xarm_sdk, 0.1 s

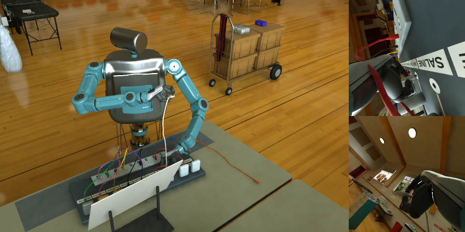R 437 186 484, 15 89 -44, 8 43 90, 1, tips 17 34 107, 19 56 108, 7 45 63. L 526 126 54, 80 -28 -54, 33 94 0, 1, tips 17 -34 106, 19 -56 109, 7 -45 63. Base. Camera 1822 -25 1244, -84 13 -53, 15 99 0
right.set_servo_cartesian([436.8, 185.7, 484.0, 116.0, 0.0, 170.2])
right.set_gripper_position(9)
right.move_thumb(17.3, 34.1, 106.5)
right.move_index(18.7, 55.7, 107.6)
right.move_middle(6.7, 44.6, 62.6)
left.set_servo_cartesian([526.3, 125.7, 53.7, -180.0, 57.3, 160.9])
left.set_gripper_position(9)
left.move_thumb(16.6, -34.4, 106.1)
left.move_index(18.5, -55.5, 108.5)
left.move_middle(6.8, -45.3, 63.0)
base.move(0.0, 0.0, 0.0)

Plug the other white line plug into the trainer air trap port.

right.set_servo_cartesian([437.4, 186.1, 483.7, 116.0, -0.1, 170.2])
right.set_gripper_position(1)
right.move_thumb(19.1, 48.1, 99.5)
right.move_index(21.8, 41.7, 97.7)
right.move_middle(6.7, 44.6, 62.5)
left.set_servo_cartesian([526.9, 128.7, 47.7, -180.4, 57.1, 160.5])
left.set_gripper_position(1)
left.move_thumb(20.6, -55.4, 94.1)
left.move_index(23.5, -34.5, 93.5)
left.move_middle(6.8, -45.4, 63.0)
